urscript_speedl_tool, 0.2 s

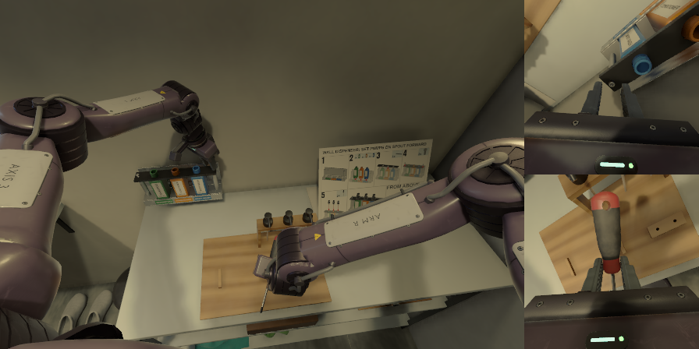R 29 657 255, -10 90 42, 95 21 -22, 26. L -179 580 584, 13 98 16, -79 0 61, 28. Base. Head 16 47. Camera 808, 0 73 68, 100 0 0

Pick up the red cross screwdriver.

speedl(in_tool([0.063, 0.000, -0.064, 0.75, 0.04, -1.14]), a=5) # right
rq_move(255) # right
speedl(in_tool([0.021, -0.127, -0.139, 0.19, 0.05, -0.13]), a=5) # left
rq_move(124) # left
set_base([0.000, 0.000, 0.00])
set_head([0.00, 0.00])
